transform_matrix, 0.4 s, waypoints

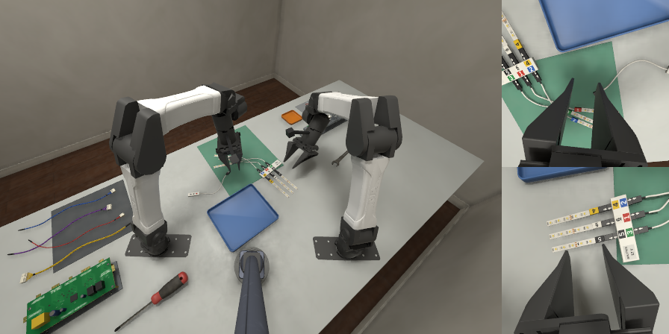R 341 -139 79, -40 39 -83, 74 67 -4, 41. L 296 65 104, -15 -14 -98, -15 98 -11, 29. Camera -87 1 634, 59 1 -81, 2 -100 0
right matrix: -0.537 0.745 -0.396 0.341 0.636 0.666 0.389 -0.139 0.554 -0.043 -0.832 0.079; gripper: 0.041
left matrix: -0.976 -0.154 -0.154 0.296 -0.133 0.981 -0.139 0.065 0.172 -0.115 -0.978 0.104; gripper: 0.029

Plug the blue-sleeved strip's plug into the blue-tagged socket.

right matrix: -0.542 0.744 -0.392 0.305 0.633 0.667 0.391 -0.156 0.553 -0.036 -0.833 0.097
left matrix: -0.977 -0.146 -0.156 0.296 -0.125 0.983 -0.138 0.065 0.173 -0.115 -0.978 0.104
